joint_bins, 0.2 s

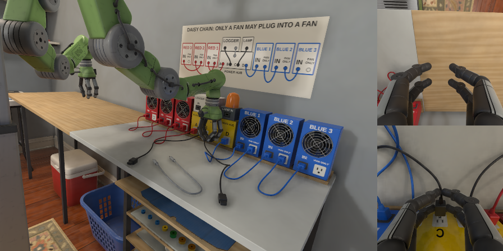R joints -1 20 28 51 141 118 47, 607 -182 51, 5 1 -100, -8 100 0, 0, tips 18 -5 148, 18 10 147, -18 17 146, -18 -16 145. L joints 44 -26 75 68 124 148 -12, 370 452 156, 9 1 -100, 0 100 1, 34, tips 18 25 147, 18 -25 147, -18 -25 147, -18 25 146. Torso joints 765. Base. Camera -167 -702 344, 74 62 -26, 65 -75 9

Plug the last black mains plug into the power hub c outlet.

128 132 126 125 129 126 129 0 128 128 128 128 128 128 128 128 128 128 128 128 128 129 128 128 128 128 128 68 128 128 128 128 128 128 128 128 128 128 128 128 128 128 128 128
